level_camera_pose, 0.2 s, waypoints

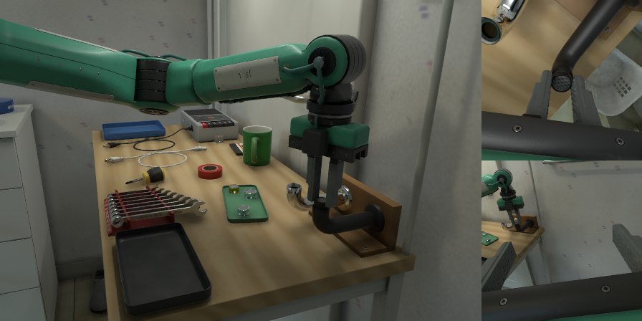R -107 33 18, 74 7 67, 68 -8 -73, 110. L 133 251 571, 0 100 0, 73 0 -69, 23. Camera 354, 0 32 95, 100 -1 0
R473508254574507567568492427110 L533563393500600500573500431023

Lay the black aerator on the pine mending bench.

L533563392499600500595501470000
